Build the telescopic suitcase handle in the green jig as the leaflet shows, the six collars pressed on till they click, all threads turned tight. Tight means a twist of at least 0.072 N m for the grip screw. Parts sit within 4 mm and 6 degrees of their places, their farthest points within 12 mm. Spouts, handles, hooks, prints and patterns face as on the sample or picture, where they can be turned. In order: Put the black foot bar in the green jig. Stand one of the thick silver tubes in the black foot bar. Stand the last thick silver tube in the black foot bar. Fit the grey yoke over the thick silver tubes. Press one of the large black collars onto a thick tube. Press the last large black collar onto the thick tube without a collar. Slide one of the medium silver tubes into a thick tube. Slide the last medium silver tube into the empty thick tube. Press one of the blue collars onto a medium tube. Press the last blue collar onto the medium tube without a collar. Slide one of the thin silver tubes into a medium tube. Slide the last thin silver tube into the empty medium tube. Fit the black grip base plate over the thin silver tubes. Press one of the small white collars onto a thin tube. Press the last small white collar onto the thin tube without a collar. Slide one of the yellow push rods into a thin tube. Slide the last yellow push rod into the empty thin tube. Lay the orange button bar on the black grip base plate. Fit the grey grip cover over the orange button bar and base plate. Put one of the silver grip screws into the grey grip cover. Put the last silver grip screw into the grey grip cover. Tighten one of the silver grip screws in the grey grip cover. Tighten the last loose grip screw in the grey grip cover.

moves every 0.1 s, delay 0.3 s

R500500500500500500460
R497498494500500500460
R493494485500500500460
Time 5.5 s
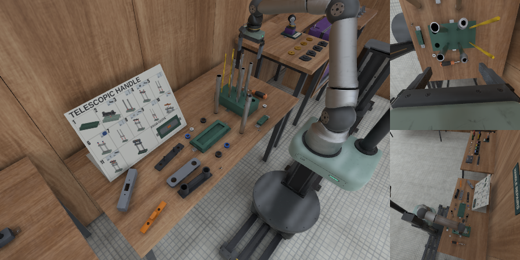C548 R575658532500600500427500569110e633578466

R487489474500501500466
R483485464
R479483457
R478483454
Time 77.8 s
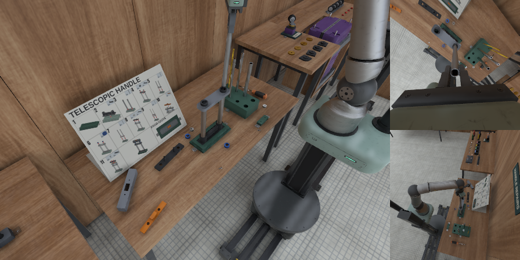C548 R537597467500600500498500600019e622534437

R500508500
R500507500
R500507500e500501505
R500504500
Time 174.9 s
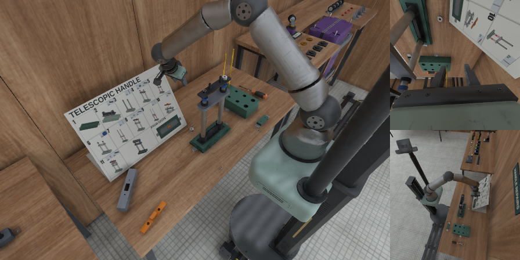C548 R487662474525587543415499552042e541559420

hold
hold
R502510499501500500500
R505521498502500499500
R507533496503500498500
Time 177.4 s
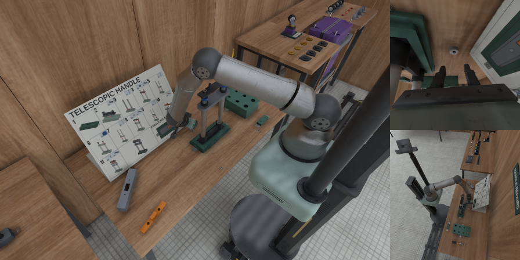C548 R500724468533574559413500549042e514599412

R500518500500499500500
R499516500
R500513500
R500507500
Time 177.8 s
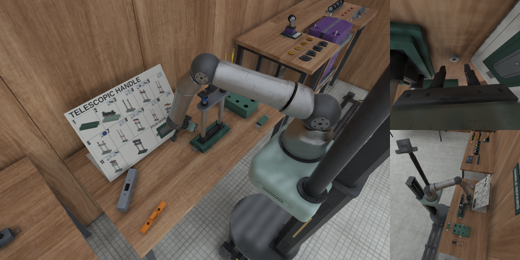C548 R500730468533574559413500549042e513604413

R500502500
hold
hold
R500500500500500500460
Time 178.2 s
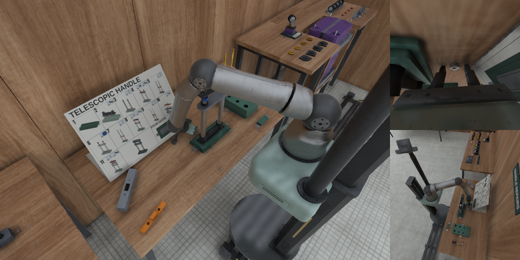C548 R500735468532574559412500548042e512609413

R500500500500500500460
R500500500500500500472
hold
hold
hold
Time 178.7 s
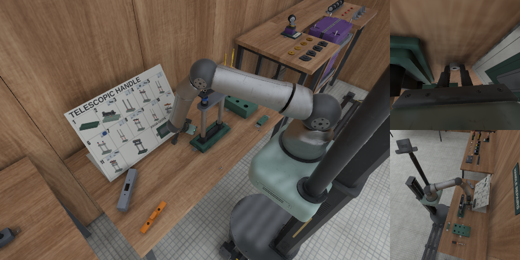C548 R500735468532574559412500548022e512609413

R499489500
R498476499500501500500
R495462494500504500500
R493455490500506500500
R491450487500507500500
R490449486500508500500
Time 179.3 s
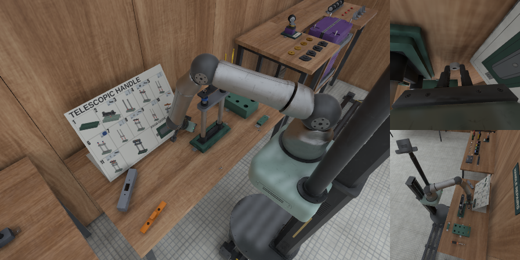C548 R500728468533574558413500549022e513604412

R489449486500509500500
R489449486500509499500
R489449486499508499500
R489449486500508500500
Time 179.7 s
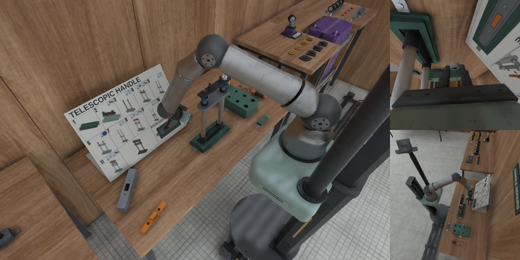C548 R495706462538574555419499558022e517588411

R491449485500509500500
R495448484500509499500
R502448484500509499500
R509450483500509500500
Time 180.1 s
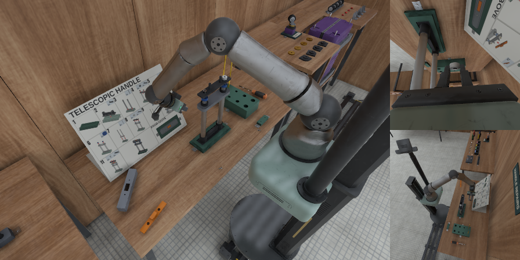C548 R491683456545575549427499568022e523575408

R517453483500509500500
R524455482500508499500
R528457483500508499500
R528462484500508500500
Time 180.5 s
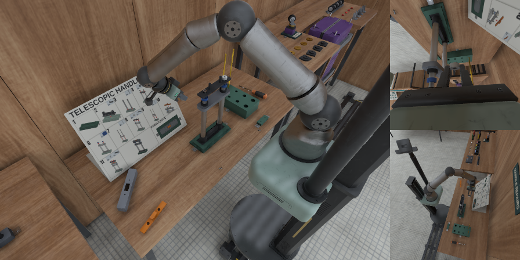C548 R493660448551575542437500577022e530563405

R522476488500506500500
R515489492500504499500
R507497496
hold
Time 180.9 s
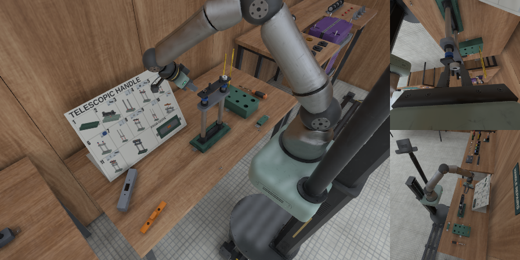C548 R504643441555575536446499584022e543550401

hold
hold
hold
R506503504
R513506507
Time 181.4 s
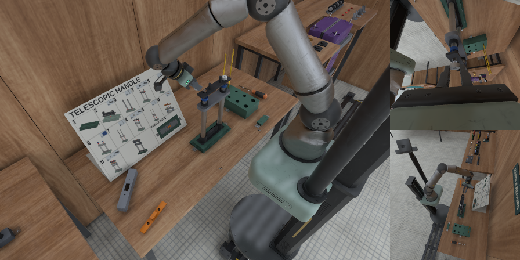C548 R507641440557574535448500585022e546547400

R516507509
R515508508
R513509507
R510509505
